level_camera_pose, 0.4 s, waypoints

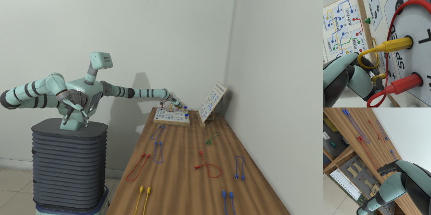R -359 352 1043, -2 99 -15, 100 1 -8, 81, tips 13 -10 103, 18 89 104, 3 90 105. L 194 492 2106, 49 67 56, -77 2 64, 1, tips 13 -29 91, 15 -47 93, 6 -38 52. Base. Camera 543, 2 23 97, 100 -7 0
R410588511498599485600501492081t500500500i500500500m500500500 L548623777549567556423502564001t500500500i500500500m500500500 B500500500

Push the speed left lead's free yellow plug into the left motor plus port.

L548626777548567556423502564000t505477485i506522482
